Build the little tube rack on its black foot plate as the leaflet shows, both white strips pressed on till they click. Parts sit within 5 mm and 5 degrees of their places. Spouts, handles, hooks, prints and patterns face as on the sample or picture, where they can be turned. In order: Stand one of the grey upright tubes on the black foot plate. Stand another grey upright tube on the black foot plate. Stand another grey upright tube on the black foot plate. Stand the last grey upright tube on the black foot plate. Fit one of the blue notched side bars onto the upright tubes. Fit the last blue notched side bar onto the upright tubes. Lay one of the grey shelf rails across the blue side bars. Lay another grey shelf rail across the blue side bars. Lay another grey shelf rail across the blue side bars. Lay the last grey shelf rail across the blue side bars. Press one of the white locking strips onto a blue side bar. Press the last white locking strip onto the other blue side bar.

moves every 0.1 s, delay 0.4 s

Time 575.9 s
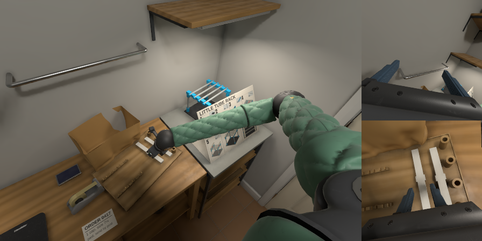C545 R464690379461587531562500579042e605602369 L372533331504507600600494497110e315549165 E478545

R483515512
R488515509
R495512505
R499507501
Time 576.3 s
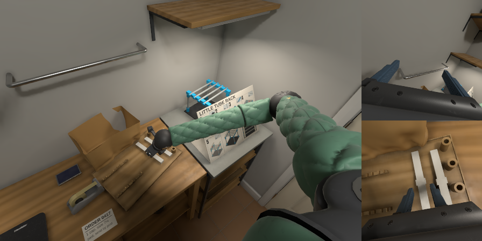C545 R461692381461587531562500579042e602603370 L372533331503507600600494497110e315549165 E478545

hold
hold
R501498500500500500460
R501499500500500500460
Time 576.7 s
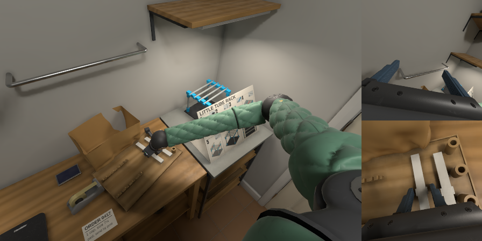C545 R456699385460586530561500579042e597607370 L372533331504507600600494497110e315549165 E478545

R501499500500500500460
R501499500500500500490
R502498499500500500490
R505493498500500500490e499494503
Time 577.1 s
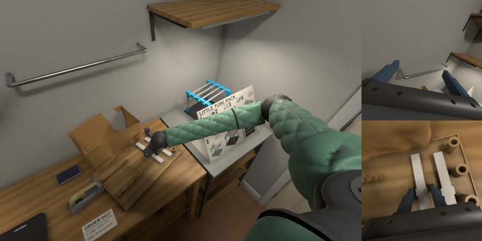C545 R456699385460586530561500579034e597607370 L372533331504507600600494497110e315549165 E478545

R510484497
R517472499
R525463502500501500500
R531458511e528471500
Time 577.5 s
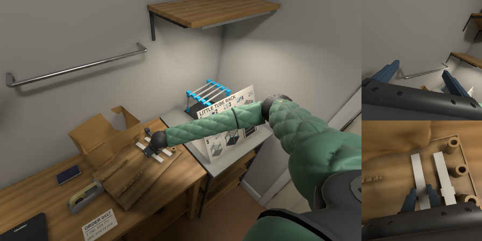C545 R456699385460586530561500579029e597607370 L372533331504507600600494497110e315549165 E478545

R534459519500502500500e530468499
R535460526500502500500e528467498
R534463528499502500500
R534463531499502500500
